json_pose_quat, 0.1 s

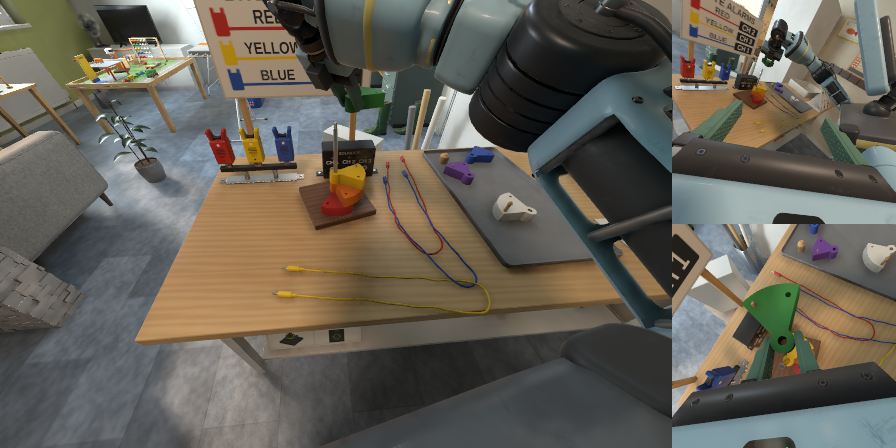R 693 -180 264, 30 -50 -81, -85 -52 1, 29. L 318 324 328, 46 -88 -7, -85 -46 23, 110. Base. Head -15 46. Camera 219 -21 420, 67 -18 -72, -26 -97 0
{"right": {"position": [0.693, -0.180, 0.264], "rotation": [0.154, 0.830, -0.465, 0.267], "gripper": 0.029}, "left": {"position": [0.318, 0.324, 0.328], "rotation": [0.420, 0.666, -0.303, 0.537], "gripper": 0.110}, "base": [0.000, 0.000, 0.000], "head": [-0.264, 0.804]}

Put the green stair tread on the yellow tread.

{"right": {"position": [0.697, -0.171, 0.267], "rotation": [0.154, 0.827, -0.470, 0.268], "gripper": 0.000}, "left": {"position": [0.318, 0.323, 0.328]}, "head": [-0.267, 0.803]}
